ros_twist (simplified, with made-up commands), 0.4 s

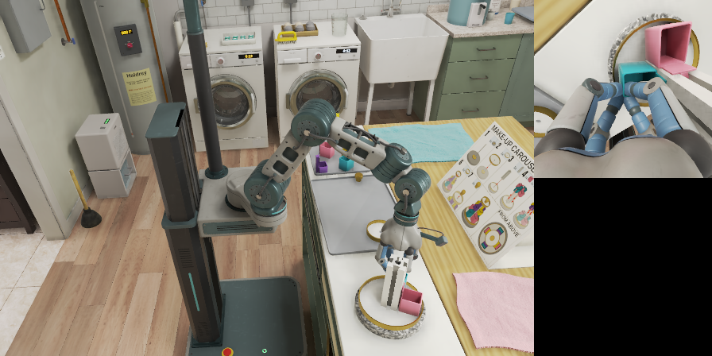R 466 -366 81, -9 -13 -99, -98 -18 11, 4, tips 0 -11 157, 13 0 158, 0 12 157, -9 0 157. Base. Camera 147 -1126 961, -1 81 -59, 100 -3 -5

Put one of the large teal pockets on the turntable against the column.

twist: {linear: {x: 0.001, y: 0.000, z: -0.001}, angular: {x: 0.01, y: 0.01, z: -0.04}}
gripper: {position: 0.012}
thumb: {thumb_x: 0.000, thumb_y: -0.039, thumb_z: 0.015}
index: {index_x: 0.054, index_y: 0.005, index_z: 0.024}
middle: {middle_x: 0.003, middle_y: 0.049, middle_z: 0.021}
ring: {ring_x: -0.049, ring_y: 0.000, ring_z: 0.023}
cmd_vel: {linear: {x: 0.000, y: 0.000}, angular: {z: 0.000}}
